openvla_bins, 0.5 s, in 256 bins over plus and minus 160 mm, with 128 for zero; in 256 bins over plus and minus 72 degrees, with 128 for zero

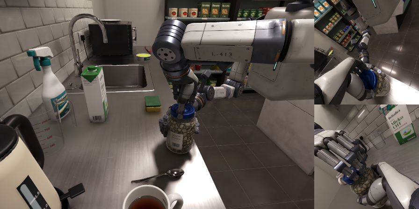R 72 75 528, -4 69 -73, -100 -3 2, 74, tips 15 3 125, 21 91 126, 4 92 125, -12 92 121, -27 91 109. L 80 13 499, -3 88 48, -44 42 -79, 63, tips 15 -7 125, 21 -84 125, 4 -86 125, -12 -81 121, -27 -82 109. Camera 1295, 1 -88 -48

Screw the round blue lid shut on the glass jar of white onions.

128 128 128 128 128 128 157 128 128 128 128 128 128 128 128 128 128 128 128 128 128 128 126 129 126 126 185 159 126 128 128 128 128 128 128 128 128 128 128 128 128 128 128 128
